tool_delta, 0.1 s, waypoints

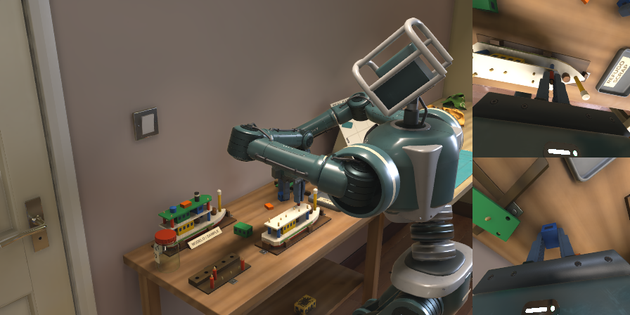R 161 795 1664, 0 100 0, 40 0 -92, 26. L 192 712 1460, -1 100 1, 68 0 73, 9. Base. Camera 817, -1 36 93, 100 2 0

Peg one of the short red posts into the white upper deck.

R500500501500500500475 L503497504500500500491 B500500500
